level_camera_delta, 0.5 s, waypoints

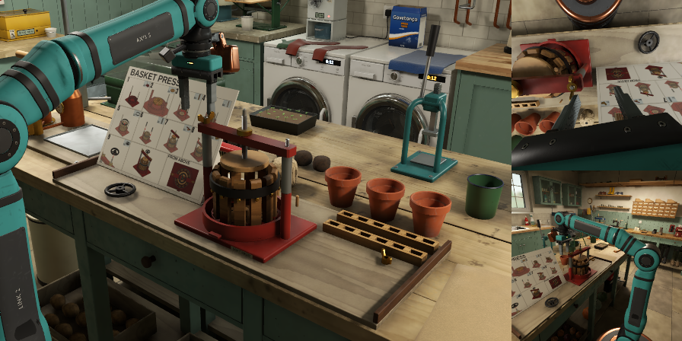R -133 391 1300, -1 100 0, -87 -1 50, 62. Camera 660, 0 39 92, 100 0 0

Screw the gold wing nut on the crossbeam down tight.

R493500457500500500501
